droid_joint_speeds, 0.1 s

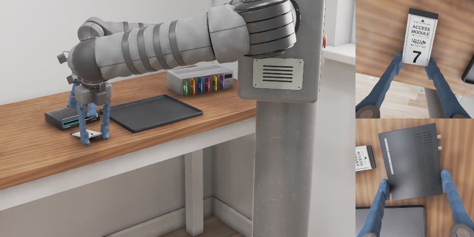R joints 57 33 -53 71 -145 100 -58, 666 -237 37, 15 21 -96, 81 -58 0, 109. L joints 78 5 -97 75 -129 89 10, 552 -68 18, 8 -5 -100, -58 -81 0, 49. Camera -60 1302 623, 24 -91 -35, -97 -25 -2

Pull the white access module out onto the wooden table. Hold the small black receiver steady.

[0.00, 0.00, 0.00, 0.00, 0.00, 0.00, 0.00, 0.20, 0.00, 0.00, 0.00, 0.00, 0.00, 0.00, 0.00, 0.49]
